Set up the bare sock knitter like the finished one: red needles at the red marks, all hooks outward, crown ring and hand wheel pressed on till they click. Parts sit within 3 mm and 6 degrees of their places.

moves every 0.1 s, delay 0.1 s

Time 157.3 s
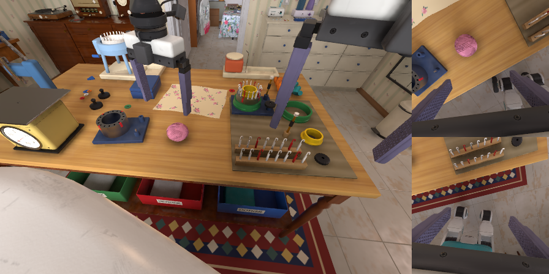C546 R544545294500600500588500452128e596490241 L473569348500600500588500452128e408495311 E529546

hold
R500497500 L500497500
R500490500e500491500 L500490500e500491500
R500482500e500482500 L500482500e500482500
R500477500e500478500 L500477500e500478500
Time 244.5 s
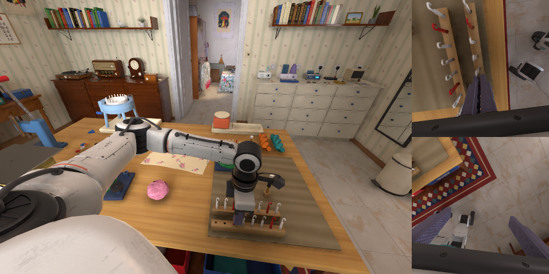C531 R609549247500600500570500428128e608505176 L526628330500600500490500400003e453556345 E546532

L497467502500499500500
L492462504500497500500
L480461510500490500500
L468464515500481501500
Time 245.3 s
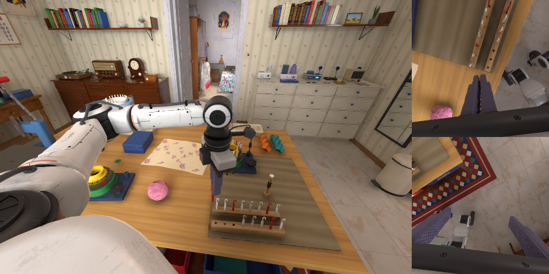C531 R609550248500600500570500428128e608505176 L508603338501600500533500406003e434545343 E546532

L457490517500459501500
L457491517500459500500
L456493516500459500500
L455493515499458501500
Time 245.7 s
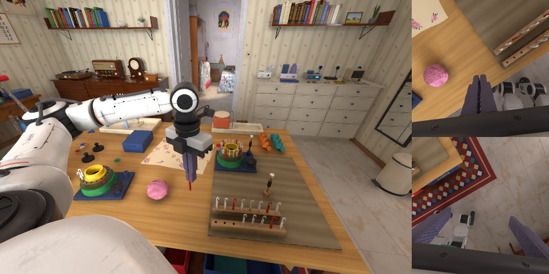C531 R609548247500600500570500428128e608505176 L486596347501600500587499450003e415541336 E546532

L455495515500458501500
L455496514500459500500
L454496513500459500500
L454496512500459501500
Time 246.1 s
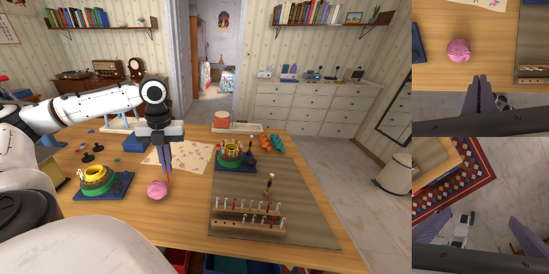C531 R609549247500600500570500428128e608505176 L466594353501600500599499512003e400539324 E546532

L454497512500459501500
L454498512500459501500
L454498511500459500500
L453498510500459500500e485498475
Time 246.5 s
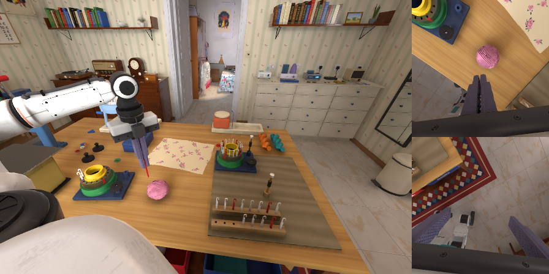C531 R609549247500600500570500428128e608505176 L446593358500600500573500569003e390537312 E546532

L453499509500459501500e487500477
L453500508500459501500e490499480
L453500507500459501500e491497480
L454499507500459501500e493497483
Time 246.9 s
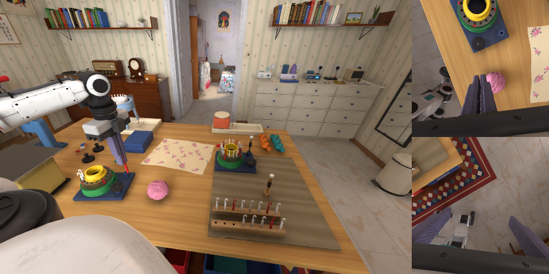C531 R609549247500600500570500428128e608505176 L425593362501600499518500598003e384536301 E546532

L453499506500459501500e494499485
L453500506501459501500
L452502505501459501500
L450504504500460500500
